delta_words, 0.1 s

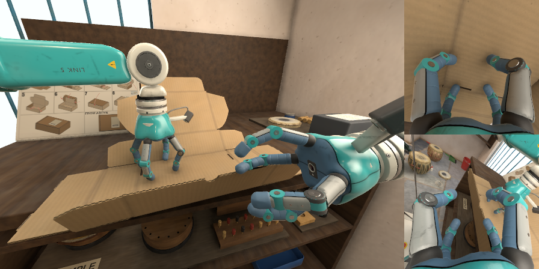R 63 119 152, -97 25 0, 5 20 98, 65, tips 0 -39 123, 39 0 124, 0 39 124, -39 0 123. L -104 189 298, -1 100 0, 99 1 -14, 67, tips 0 40 123, 40 0 123, 0 -40 123, -39 0 123. Base. Head -5 21. Camera 204, 0 35 94, 100 0 0

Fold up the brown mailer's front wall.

R right 41 down 7 away 1 tipnear 9 ccw 3 tipright 1 open 1t500499500i501500500m500501500r499500500 L left 1 down 14 near 2 tipaway 0 close 2t500500499i503500501m500502501r500500501
